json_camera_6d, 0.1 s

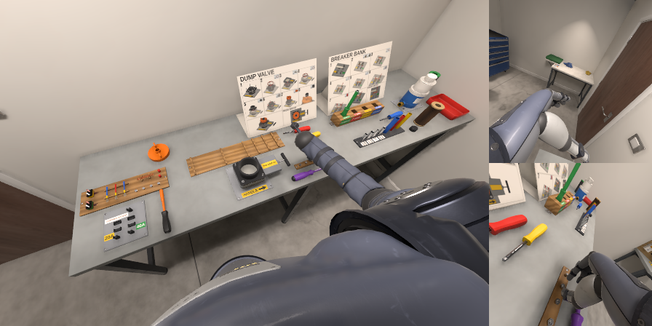R 323 -26 866, 5 52 85, 93 -34 15, 8, tips 15 30 124, 16 63 126, 6 43 75, -10 41 66, -21 39 60. L -506 -1 182, -65 -15 74, 63 -65 42, 96, tips 15 12 123, 21 -106 124, 4 -106 125, -13 -107 122, -28 -104 102. Base. Head -22 57. Camera 1615, 0 -54 -84
{"right": {"position": [0.323, -0.026, 0.866], "rotation": [-0.368, -0.782, 0.502, 0.928, -0.338, 0.154], "gripper": 0.008, "thumb": [0.015, 0.030, 0.124], "index": [0.016, 0.063, 0.126], "middle": [0.006, 0.043, 0.075], "ring": [-0.010, 0.041, 0.066], "little": [-0.021, 0.039, 0.060]}, "left": {"position": [-0.506, -0.001, 0.182], "rotation": [-0.419, -0.741, -0.524, 0.630, -0.653, 0.420], "gripper": 0.096, "thumb": [0.015, 0.012, 0.123], "index": [0.021, -0.106, 0.124], "middle": [0.004, -0.106, 0.125], "ring": [-0.013, -0.107, 0.122], "little": [-0.028, -0.104, 0.102]}, "base": [0.000, 0.000, 0.000], "head": [-0.390, 1.000]}

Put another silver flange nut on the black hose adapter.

{"right": {"position": [0.323, -0.018, 0.878], "rotation": [-0.368, -0.784, 0.499, 0.929, -0.339, 0.152], "gripper": 0.008, "thumb": [0.015, 0.030, 0.124], "index": [0.016, 0.063, 0.126], "middle": [0.006, 0.044, 0.075], "ring": [-0.010, 0.041, 0.066], "little": [-0.021, 0.039, 0.059]}, "left": {"position": [-0.506, -0.001, 0.182], "rotation": [-0.419, -0.741, -0.524, 0.630, -0.653, 0.420], "gripper": 0.096, "thumb": [0.015, 0.012, 0.123], "index": [0.021, -0.106, 0.124], "middle": [0.004, -0.106, 0.125], "ring": [-0.013, -0.107, 0.122], "little": [-0.028, -0.104, 0.102]}, "base": [0.000, 0.000, 0.000], "head": [-0.388, 0.998]}
